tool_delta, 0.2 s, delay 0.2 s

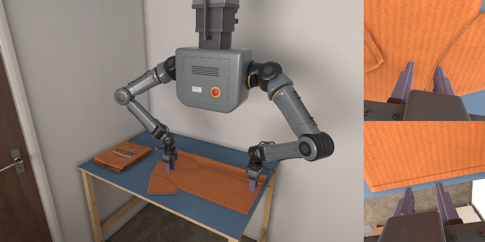R 372 810 1086, 1 100 0, 55 -1 84, 37. L -82 836 1300, 0 100 -1, -55 0 -84, 34. Base. Camera 892, 0 37 93, 100 1 0

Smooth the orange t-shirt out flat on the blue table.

R500500500 L492523475500500500500 B500500500
